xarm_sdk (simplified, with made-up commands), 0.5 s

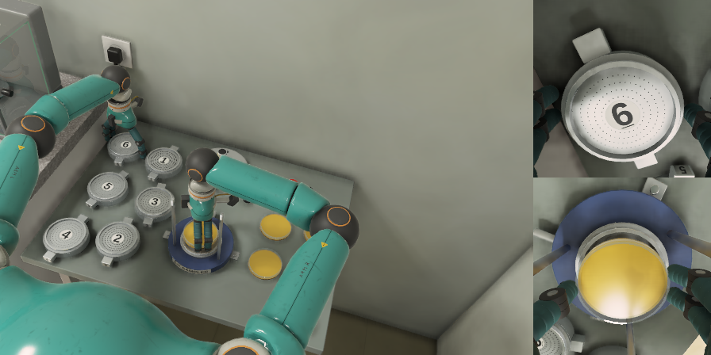R 456 -4 69, -1 0 -100, -88 -48 0, 79, tips 0 -49 146, 12 47 147, -12 48 147. L 682 333 21, 0 -1 -100, -25 -97 1, 113, tips 0 65 146, 12 -65 147, -12 -65 147. Base. Camera -141 -252 999, 66 12 -74, 31 -94 12
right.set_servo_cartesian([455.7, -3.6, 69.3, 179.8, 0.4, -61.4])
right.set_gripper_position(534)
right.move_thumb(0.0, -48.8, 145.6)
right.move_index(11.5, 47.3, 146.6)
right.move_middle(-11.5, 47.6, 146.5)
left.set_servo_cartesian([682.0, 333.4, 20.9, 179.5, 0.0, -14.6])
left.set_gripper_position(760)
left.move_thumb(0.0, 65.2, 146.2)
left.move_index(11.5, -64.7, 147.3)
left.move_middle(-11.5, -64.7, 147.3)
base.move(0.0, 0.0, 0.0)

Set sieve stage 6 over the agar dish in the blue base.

right.set_servo_cartesian([456.3, -4.3, 58.3, 180.4, 0.5, -61.9])
right.set_gripper_position(433)
right.move_thumb(0.0, -39.5, 145.8)
right.move_index(11.5, 40.9, 146.0)
right.move_middle(-11.5, 41.0, 146.5)
left.set_servo_cartesian([681.9, 333.4, 18.7, 179.6, -0.1, -14.6])
left.set_gripper_position(772)
left.move_thumb(0.0, 66.6, 145.2)
left.move_index(11.5, -65.2, 146.3)
left.move_middle(-11.5, -66.1, 147.2)
base.move(-0.2, 0.2, 0.0)
